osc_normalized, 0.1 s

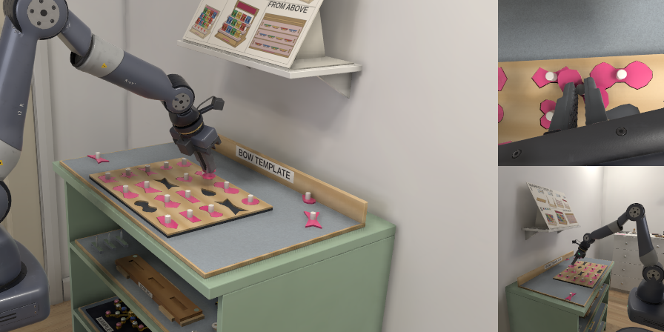R 591 6 66, 49 13 -86, 24 -97 0, 11. Base. Camera -185 -1150 568, 58 74 -34, 80 -60 5

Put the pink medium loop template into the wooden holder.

[-0.129, -0.032, 0.003, -0.002, 0.003, 0.083, 0.87, 0.000, 0.000, 0.000]
